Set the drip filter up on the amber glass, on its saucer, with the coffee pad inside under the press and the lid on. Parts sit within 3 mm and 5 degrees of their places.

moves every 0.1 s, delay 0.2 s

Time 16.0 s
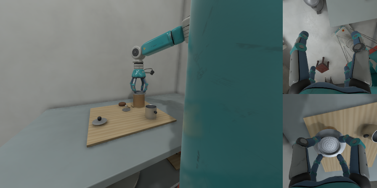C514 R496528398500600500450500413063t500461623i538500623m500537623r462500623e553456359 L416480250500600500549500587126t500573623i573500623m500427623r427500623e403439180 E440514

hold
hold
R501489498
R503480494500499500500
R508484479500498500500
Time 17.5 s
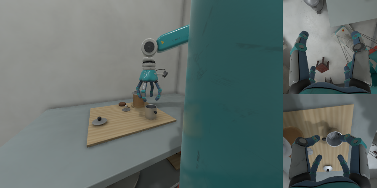C514 R508530361500600501458501409069t500458623i541500623m500541623r459500623e575453350 L416480250500600500549500587126t500573623i573500623m500427623r427500623e403439180 E440514

hold
hold
hold
R504505499i499500500m500499500r501500500
R507511498t500504499i494500499m500494499r506500499
R507514499t500502500i499500500m500499500r502500500
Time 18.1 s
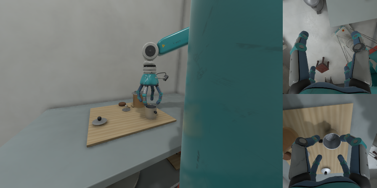C514 R509533360500600500459500409069t500458623i541500623m500541623r459500623e575454351 L416480250500600500549500587126t500573623i573500623m500427623r427500623e403439180 E440514

R504514499t500505499i493500499m500494499r506500499
R502512499t500500501i501500500m500502500r498500500
R501509499
R501504500m500503501
Rt500499500
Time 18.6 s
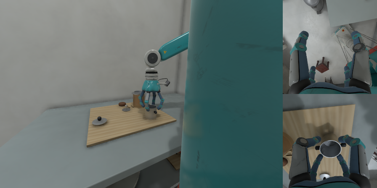C514 R511540359500600500459500409061t500462623i537500623m500537622r463500623e575454351 L416480250500600500549500587126t500573623i573500623m500427623r427500623e403439180 E440514

hold
hold
Rt500509500i492500501m500492500r508500501
Rt500512500i488500501m500488500r511500501
Rt500512500i488500500m500488500r512500500
Rt500506500i494500500m500489500r511500500
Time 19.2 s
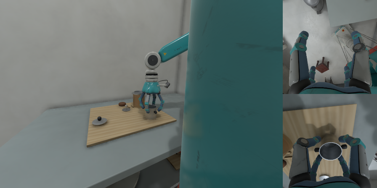C514 R511542359500600500459500409059t500464623i536500623m500537623r463500623e574455351 L416480250500600500549500587126t500573623i573500623m500427623r427500623e403439180 E440514

Rt500504498i495500498m500495498r505500498
Rt500508497i488500496m500488496r511500496
Rt500513495i481500493m500482493r517500493
Ri481500493m500481493
R500494499r517500494
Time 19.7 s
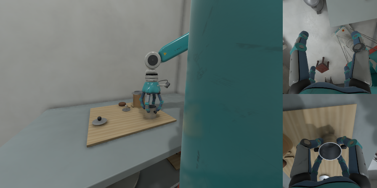C514 R511542359500600500459500409050t500469623i532500624m500533624r468500623e574455351 L416480250500600500549500587126t500573623i573500623m500427623r427500623e403439180 E440514

R500485500
R499473503500501500500
R497462508500502500500
R494459517500502500500
R490460528500502500500
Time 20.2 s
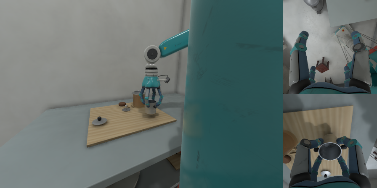C514 R511534360500600500458500409049t500469623i531500623m500532623r468500623e576454350 L416480250500600500549500587126t500573623i573500623m500427623r427500623e403439180 E440514

R485466537500502500500
R483473543500502500500
R483480545500502500500
R483484544500502501500e471497511
R485489539500503501500
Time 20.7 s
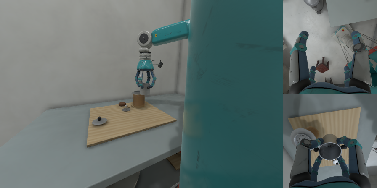C514 R504516379500600500454500411049t500469623i531500623m500532623r468500623e571453352 L416480250500600500549500587126t500573623i573500623m500427623r427500623e403439180 E440514

R487492534
R491498525501502500500
R494503517501502500500
R498505509
R500503503501501500500
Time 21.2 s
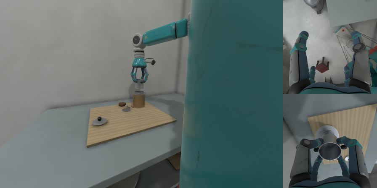C514 R497513397500600499451499413049t500469623i531500623m500532623r468500623e557453357 L416481250500600500549500587126t500573623i573500623m500427623r427500623e403439180 E440514

hold
hold
hold
hold
R501502499
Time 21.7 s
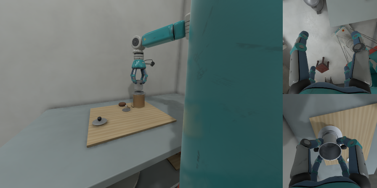C514 R496515399500600500450500414049t500469623i531500623m500532623r468500623e555453358 L416480250500600500549500587126t500573623i573500623m500427623r427500623e403439180 E440514

R501506498
R501509498
R501510499
R501508500
R500505500
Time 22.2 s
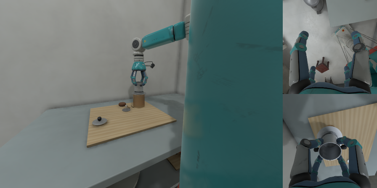C514 R496518398500600500450500414049t500469623i531500623m500532623r468500623e555454358 L416480250500600500549500587126t500573623i573500623m500427623r427500623e403439180 E440514

R500502500
R501500499
hold
hold
hold
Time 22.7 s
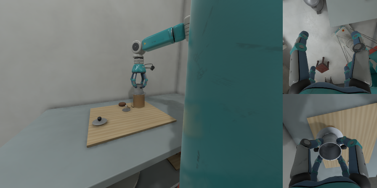C514 R496521398500600500450500413049t500469623i531500623m500532623r468500623e554455358 L416480250500600500549500587126t500573623i573500623m500427623r427500623e403439180 E440514

hold
Rt500506498i491500498m500491498r509500498
Rt500499500i499500500m500499500r501500500
Rt500498500i501500500m500501500r499500500
Rt500497500i503500500m500502500r497500500
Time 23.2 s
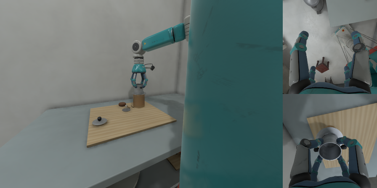C514 R496521398500600500450500413050t500469623i531500623m500533623r468500623e555455358 L416480250500600500549500587126t500573623i573500623m500427623r427500623e403439180 E440514

Rt500497500i504500500m500503500r496500500
Rt500495500i506500500m500505500r495500500
Ri504500500m500504500
Rr498500500
Rm500501500
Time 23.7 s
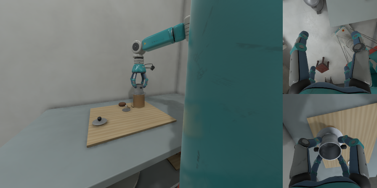C514 R496520398500600500450500414059t500464623i537500624m500537624r463500623e555455358 L416480250500600500549500587126t500573623i573500623m500427623r427500623e403439180 E440514

hold
hold
hold
R500489500500496500500m500499500
R496480500500492500500
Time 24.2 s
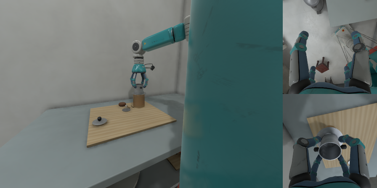C514 R496520398500600500450500413062t500462623i538500624m500538624r462500623e555455358 L416480250500600500549500587126t500573623i573500623m500427623r427500623e403439180 E440514

R480480501500489500500
R464485502500485500500
R454494503500484500500
R451503503500483500500e450505502
R457518502500483500500
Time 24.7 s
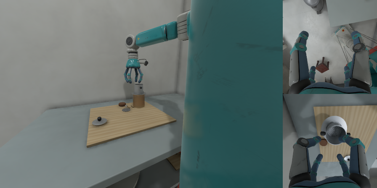C514 R485513400500600500468500405062t500462623i538500624m500538624r462500623e547454359 L416480250500600500549500587126t500573623i573500623m500427623r427500623e403439180 E440514

R466531502500484501500
R478541502500484501500
R488542501500484501500
R494538500501484501500
R498532499501485501500
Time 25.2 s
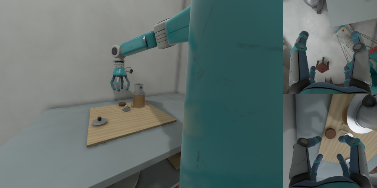C514 R466528401500600499499499400062t500462623i538500624m500538624r462500623e525462360 L416480250500600500549500587126t500573623i573500623m500427623r427500623e403439180 E440514

R500524499500488500500
R501517500500492500500
R501508500
hold
hold
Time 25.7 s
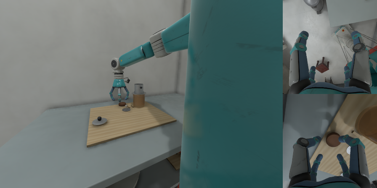C514 R465543401500600500521500402062t500462623i538500624m500538624r462500623e521470360 L416480250500600500549500587126t500573623i573500623m500427623r427500623e403439180 E440514

hold
hold
hold
hold
R501497500
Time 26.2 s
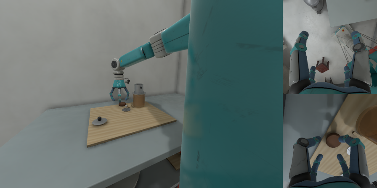C514 R465543401500600500521500402062t500462623i538500624m500538624r462500623e521470360 L416480250500600500549500587126t500573623i573500623m500427623r427500623e403439180 E440514

hold
hold
hold
R507506500t500503499i495500499m500495499r504500499
R513514501t500507499i490500498m500490498r510500498
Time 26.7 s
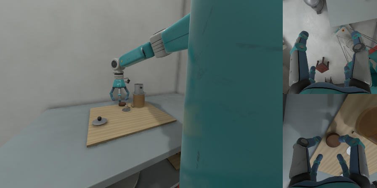C514 R465543401500600500521500402062t500462623i538500624m500538624r462500623e521470360 L416480250500600500549500587126t500573623i573500623m500427623r427500623e403439180 E440514

R511517501t500503499i496500499m500496499r504500499
R505514500t500499500i502500500m500502500r499500500
R500508499t500497501m500505501
hold
hold
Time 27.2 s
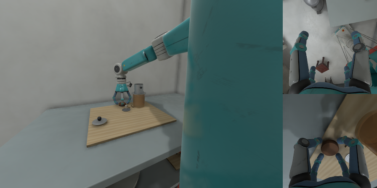C514 R469549402500600500521500402052t500466622i533500622m500532622r467500622e524473361 L416480250500600500549500587126t500573623i573500623m500427623r427500623e403439180 E440514

hold
Rt500509500i492500501m500491500r508500501
Rt500512500i489500501m500488500r511500501
Rt500513500i488500500m500488500r512500500
Rt500502499i497500499m500498499r502500499
Rt500504497i494500497m500493497r506500497
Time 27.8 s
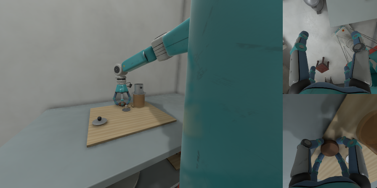C514 R469550402500600500521500402044t500471624i529500624m500529624r470500624e523473361 L416480250500600500549500587126t500573623i573500623m500427623r427500623e403439180 E440514

Rt500508496i489500495m500487495r511500495
R499494500500502500500t500507497i491500496m500489496r510500496
R494487500500504500500t500507498i491500497m500489496r510500497
R489477501500507500500t500508497i490500496m500487495r512500496
R485466501500511500500t500509497i489500496
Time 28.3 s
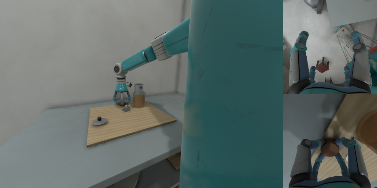C514 R468549402500600500519500402043t500472623i528500623m500528623r472500623e523473361 L416480250500600500549500587126t500573623i573500623m500427623r427500623e403439180 E440514

R488456501500513500500m500487496
R495450500500513500500
R507449499500513500500
R521453497500513500500
R533460497500513499500e535473500
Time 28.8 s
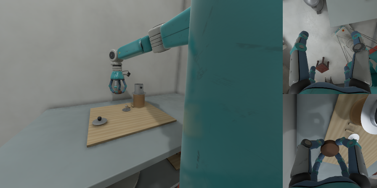C514 R463528402500600500497500400042t500472623i528500622m500528623r472500623e520466359 L416480250500600500549500587126t500573623i573500623m500427623r427500623e403439180 E440514

R542467496500513499500
R544473495500513500500
R544478495500513500500
R540484496500514500500
R534491496500514500500
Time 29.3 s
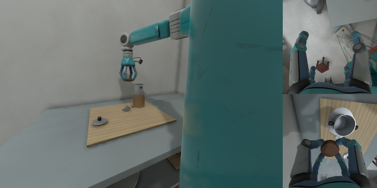C514 R480511400500600500475500403042t500472623i528500622m500528623r472500623e539453359 L416480250500600500549500587126t500573623i573500623m500427623r427500623e403439180 E440514

R525498497500512500500
R515506499499510500500
R507509500499507499500
hold
hold
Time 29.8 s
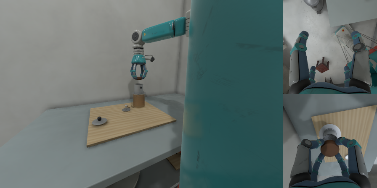C514 R496509399500600500451500413042t500472623i528500622m500528623r472500623e555452357 L416480250500600500549500587126t500573623i573500623m500427623r427500623e403439180 E440513

hold
R500506498
R500512498
R500511499
R500506499
